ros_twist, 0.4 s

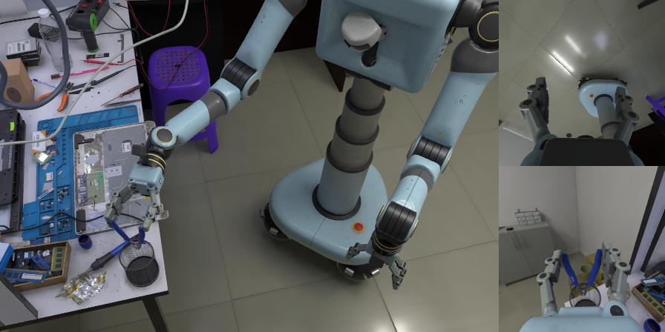R 785 -248 229, 94 34 0, 34 -94 -1, 67. L 501 241 41, 0 0 -100, 0 -100 0, 104. Camera 1095 236 1117, -52 -31 -80, -52 85 1

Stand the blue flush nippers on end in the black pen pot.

right_twist: {linear: {x: 0.007, y: 0.001, z: -0.030}, angular: {x: 0.01, y: -0.01, z: 0.00}}
right_gripper: {position: 0.052}
left_twist: {linear: {x: 0.000, y: 0.000, z: 0.000}, angular: {x: 0.00, y: 0.00, z: 0.00}}
left_gripper: {position: 0.104}
